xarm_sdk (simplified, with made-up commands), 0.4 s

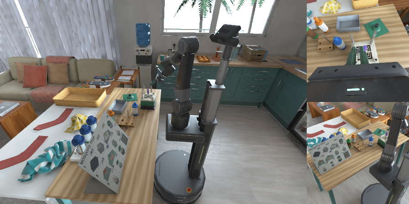R 320 -293 273, 72 -6 -69, -8 -100 0, 11. Base. Camera 203 938 876, 7 -84 -55, -100 -8 0
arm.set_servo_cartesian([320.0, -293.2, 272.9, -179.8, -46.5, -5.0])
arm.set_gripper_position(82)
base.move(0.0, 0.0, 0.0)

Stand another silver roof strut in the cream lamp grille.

arm.set_servo_cartesian([306.3, -364.0, 266.5, -180.2, -46.7, -13.9])
arm.set_gripper_position(60)
